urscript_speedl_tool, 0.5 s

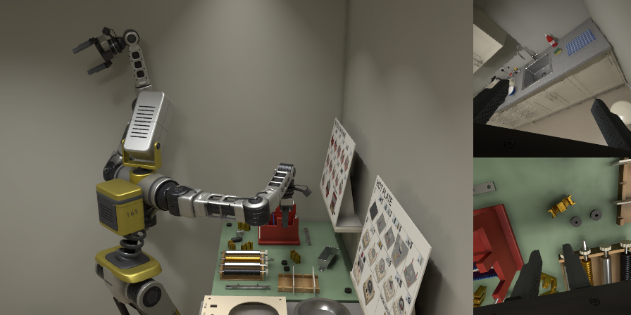R 179 793 1745, 0 100 0, -2 0 -100, 29. L -602 182 1932, -89 42 -20, 21 75 63, 110. Base. Camera 1806, 0 29 96, 100 1 0

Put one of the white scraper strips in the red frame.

speedl(in_tool([0.057, 0.186, 0.023, 0.01, 0.00, 1.33]), a=5) # right
rq_move(179) # right
speedl(in_tool([0.000, 0.000, 0.000, 0.00, 0.00, 0.00]), a=5) # left
rq_move(0) # left
set_base([0.000, 0.000, 0.000])
